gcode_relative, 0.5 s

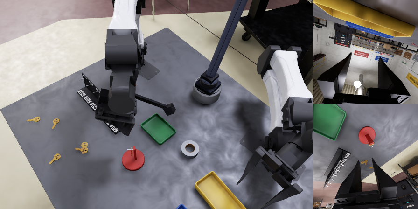R 351 -38 133, 30 -9 -95, 71 68 16, 34. L 269 316 108, 95 -16 -25, 15 99 -7, 75. Camera 615 300 789, -46 -40 -79, -67 74 1

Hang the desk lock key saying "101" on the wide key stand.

T1 G91 G1 X1.3 Y27.0 Z-6.4 A-10.6 B2.7 C10.3 S34.0
